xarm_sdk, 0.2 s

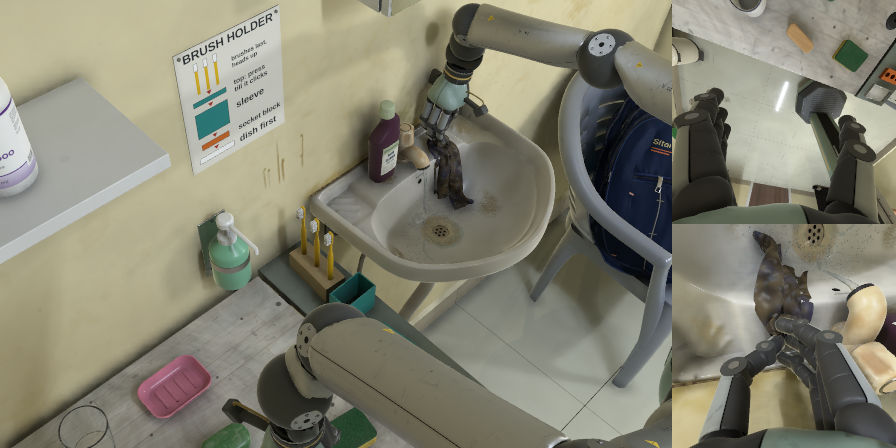R 697 -450 128, 11 14 -98, 22 96 16, 0, tips 0 -8 145, 23 0 145, 0 9 150, -23 -4 145. L 460 446 338, 0 0 -100, 0 -100 0, 126, tips 0 76 145, 23 -74 147, 0 -74 147, -23 -74 147. Base. Camera 233 755 1259, 34 -57 -75, -85 -53 1
right.set_servo_cartesian([696.8, -450.1, 128.1, 170.7, 4.4, 166.5])
right.set_gripper_position(0)
right.move_thumb(0.0, -8.1, 145.2)
right.move_index(23.0, 0.2, 145.4)
right.move_middle(0.0, 8.8, 149.6)
right.move_ring(-23.0, -3.6, 145.0)
left.set_servo_cartesian([459.7, 446.1, 338.5, 179.9, 0.1, 0.0])
left.set_gripper_position(850)
left.move_thumb(0.0, 75.7, 144.9)
left.move_index(23.0, -74.1, 146.5)
left.move_middle(0.0, -74.1, 146.5)
left.move_ring(-23.0, -74.1, 146.5)
base.move(0.0, 0.0, 0.0)

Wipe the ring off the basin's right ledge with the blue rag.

right.set_servo_cartesian([697.0, -450.2, 127.7, 170.7, 4.4, 166.5])
right.set_gripper_position(2)
right.move_thumb(0.0, -0.5, 142.1)
right.move_index(23.0, 0.0, 145.0)
right.move_middle(0.0, -1.8, 145.3)
right.move_ring(-23.0, -3.5, 145.0)
left.set_servo_cartesian([459.7, 446.2, 338.4, 180.0, 0.1, 0.0])
